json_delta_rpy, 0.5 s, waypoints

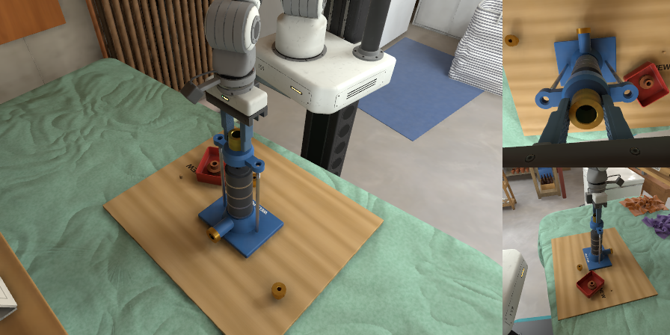R 502 289 1070, -1 0 -100, 14 -99 0, 36. Camera 814 734 1538, -43 -56 -71, -79 61 0

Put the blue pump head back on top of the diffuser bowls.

{"arm": {"position": {"x": -0.5, "y": -0.6, "z": -24.9}, "grip": 0.01}}
